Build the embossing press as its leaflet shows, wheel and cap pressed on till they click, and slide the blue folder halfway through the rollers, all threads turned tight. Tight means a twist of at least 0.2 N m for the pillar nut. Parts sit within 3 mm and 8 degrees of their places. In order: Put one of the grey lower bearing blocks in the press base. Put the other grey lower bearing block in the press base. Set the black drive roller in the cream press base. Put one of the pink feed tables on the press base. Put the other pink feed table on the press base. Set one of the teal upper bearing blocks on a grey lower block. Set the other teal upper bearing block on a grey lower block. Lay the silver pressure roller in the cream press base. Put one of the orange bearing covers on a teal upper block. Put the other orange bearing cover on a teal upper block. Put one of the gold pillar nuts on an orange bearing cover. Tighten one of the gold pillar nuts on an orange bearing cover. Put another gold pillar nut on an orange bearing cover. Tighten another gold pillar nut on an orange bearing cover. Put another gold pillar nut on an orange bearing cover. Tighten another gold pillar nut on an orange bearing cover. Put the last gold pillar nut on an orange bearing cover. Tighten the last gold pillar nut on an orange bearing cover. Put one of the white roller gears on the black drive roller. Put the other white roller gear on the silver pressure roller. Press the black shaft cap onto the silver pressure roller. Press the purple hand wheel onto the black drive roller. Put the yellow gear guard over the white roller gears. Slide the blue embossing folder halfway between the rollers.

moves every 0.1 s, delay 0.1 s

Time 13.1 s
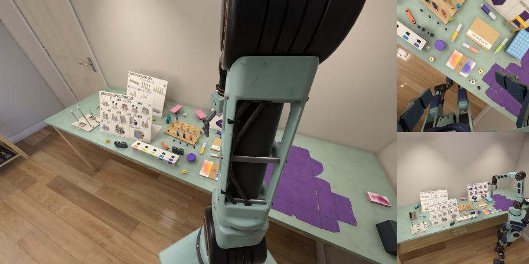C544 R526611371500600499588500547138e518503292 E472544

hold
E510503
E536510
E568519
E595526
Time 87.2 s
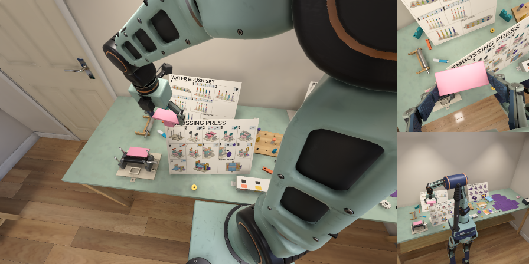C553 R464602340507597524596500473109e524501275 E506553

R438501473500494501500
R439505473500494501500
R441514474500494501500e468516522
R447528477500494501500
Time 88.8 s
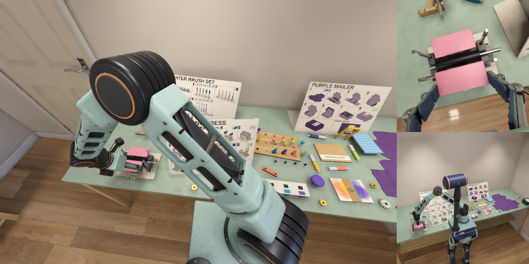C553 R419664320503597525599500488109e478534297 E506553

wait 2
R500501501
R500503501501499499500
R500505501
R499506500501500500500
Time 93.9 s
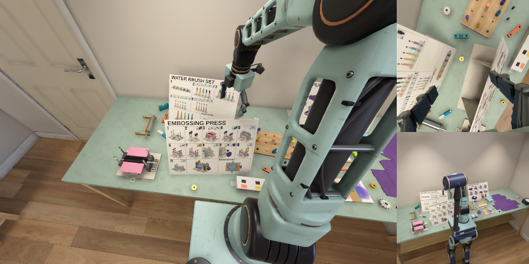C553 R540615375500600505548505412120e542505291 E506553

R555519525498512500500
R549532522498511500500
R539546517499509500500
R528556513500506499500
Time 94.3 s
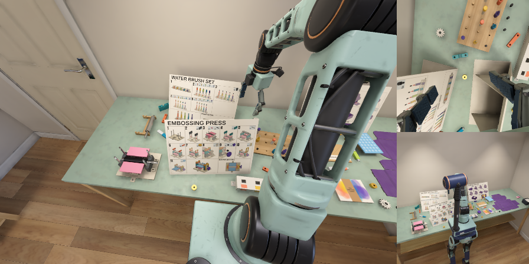C553 R563625386499600501531501405120e551514306 E506553

R518561509500504499500
R511562505500503499500
R506561503
R501555502
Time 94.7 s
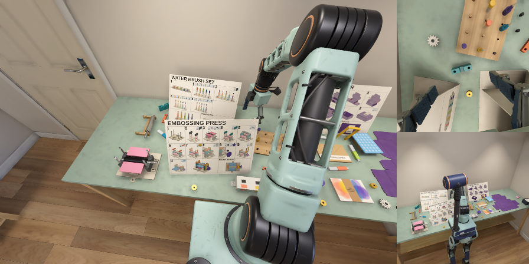C553 R571655389500600499525499403120e557530322 E506553

R499541501
R499527500
R499513500
hold
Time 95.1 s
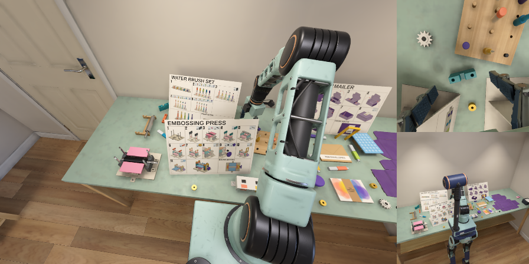C553 R571668389500600500526500403120e558537327 E506553

hold
hold
R500512501500500500474
R499523501
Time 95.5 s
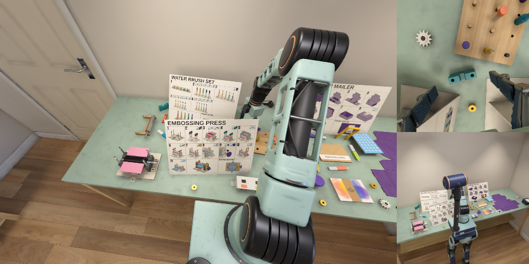C553 R571669389500600500526500403120e558537327 E506553

R499526501
R499520500501501500500e506512505
R500511499e506506502
Re502501500
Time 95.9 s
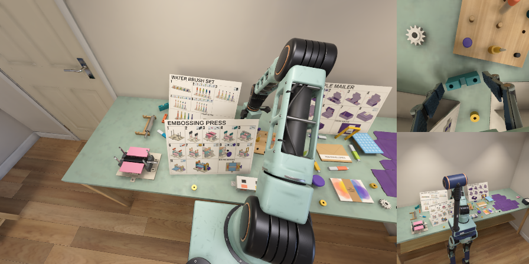C553 R570678389500600500525500403094e560543331 E506553

hold
R499500500
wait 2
R500500500500500500473
hold
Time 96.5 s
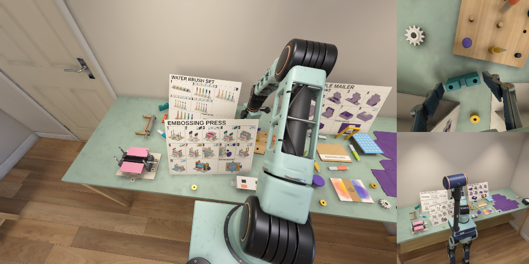C553 R571678390500600501525500403094e560543331 E506553

hold
hold
hold
hold
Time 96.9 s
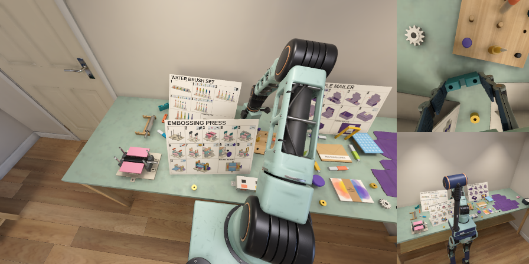C553 R571678390500600501525500403075e560543331 E506553

R500494500
R500483500
R500466500
R500451500500499501500
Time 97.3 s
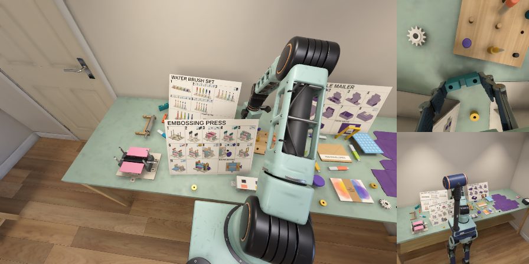C553 R570673389500600501525501403075e559538328 E506553

R498440500
R496435499499498500500
R493434498499497500500
R489433497499495500500
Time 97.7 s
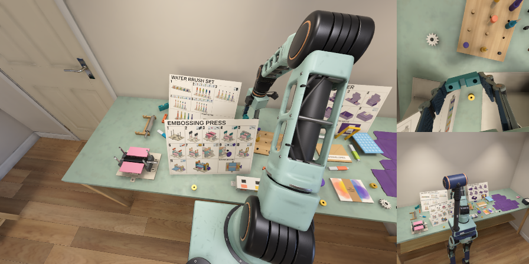C553 R570651389500600501527501404075e557527320 E506553

R484436495499492500500
R477437493499489500500
R468444490499485500500
R457453488500480500500
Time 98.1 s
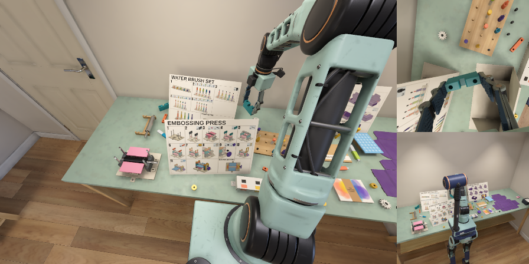C553 R563622387500600501538501407075e552515307 E506553

R447467485500476500500
R441483482499473500500
R436494481499470500500
R434498481499470501500
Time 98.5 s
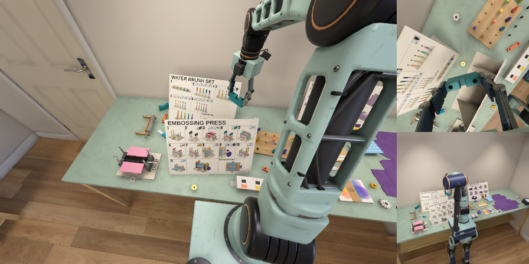C553 R541607380500600501567501426075e544508297 E506553

R434499481499470501500e490496493
R436499481500470500500
R436499481500470500500
R435499480500470501500
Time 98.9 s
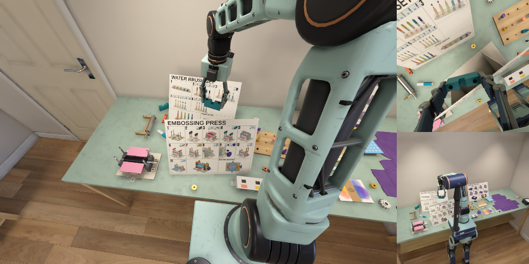C553 R513607371500600501593500464075e538506293 E506553

R435500480499470501500
R436500481500470500500
R435500481500470500500
R435500480500470501500
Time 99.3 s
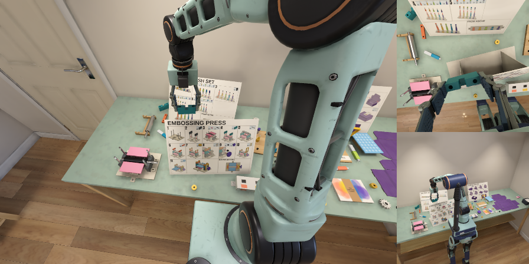C553 R481607362501600500599499516075e529508296 E506553

R436499481500471501500
R436499481500471501500
R435500480500470501500
R435500480500470501500
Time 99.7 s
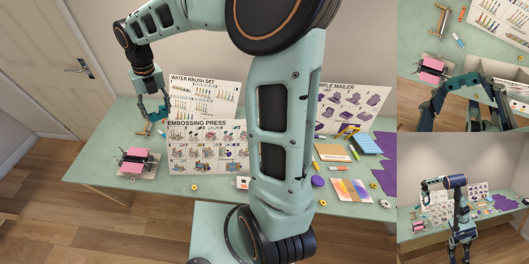C553 R456607354500600500585500553075e522511301 E506553

R435500480500470501500
R436502481501471500500e463527516
R437508481501471501500e460530513
R440517482500472501500
